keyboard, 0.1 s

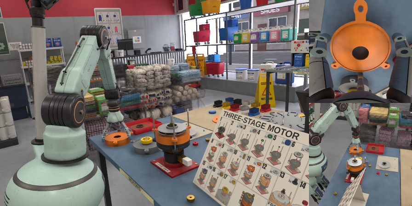R -250 494 1305, 0 100 0, 85 0 52, 142, tips 0 -83 146, 74 43 145, -74 43 145. Base. Camera 1327, -2 24 97, 100 8 0

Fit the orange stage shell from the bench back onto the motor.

> index -2 -1 1 middle 2 -1 1
